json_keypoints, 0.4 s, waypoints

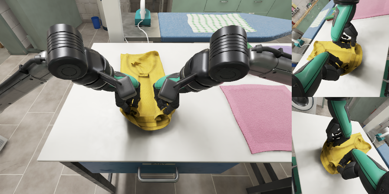R 364 -57 958, -15 -6 -99, 78 61 -16, 0, tips 15 44 121, 16 59 125, 3 57 124, -12 53 122, -28 54 110. L 367 52 959, -15 6 -99, -78 61 15, 0, tips 18 -49 121, 25 -60 127, 3 -52 124, -13 -49 122, -28 -51 109. Base. Head 0 42. Camera 141 0 1282, 65 0 -76, 0 -100 0
{"right": {"points": [382.1, -50.1, 1076.0, 356.2, -63.4, 959.1, 371.8, -51.3, 956.0], "thumb": [14.6, 44.3, 121.4], "index": [16.1, 59.4, 125.0], "middle": [3.4, 56.9, 124.1], "ring": [-12.5, 53.1, 121.9], "little": [-27.7, 54.3, 109.6]}, "left": {"points": [385.2, 44.7, 1077.8, 359.5, 58.0, 960.9, 375.0, 45.7, 957.8], "thumb": [18.3, -48.7, 121.0], "index": [24.7, -59.7, 126.8], "middle": [3.4, -51.6, 124.0], "ring": [-12.7, -48.9, 121.9], "little": [-27.9, -51.4, 109.3]}, "base": [0.0, 0.0, 0.000], "head": [-0.002, 0.734]}

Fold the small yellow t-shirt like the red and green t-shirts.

{"right": {"points": [413.8, -41.3, 1107.3, 381.2, -62.4, 993.4, 395.6, -49.4, 988.6], "thumb": [19.9, 72.0, 105.4], "index": [19.5, 37.6, 116.0], "middle": [4.3, 48.1, 120.0], "ring": [-12.9, 53.8, 121.7], "little": [-27.6, 55.3, 109.7]}, "left": {"points": [410.6, 41.3, 1109.8, 376.1, 58.1, 995.7, 392.2, 47.2, 991.0], "thumb": [20.5, -74.8, 104.7], "index": [19.6, -35.8, 115.8], "middle": [4.5, -44.9, 120.0], "ring": [-12.7, -49.7, 121.9], "little": [-27.8, -51.8, 109.3]}, "base": [0.6, 0.4, 0.000]}
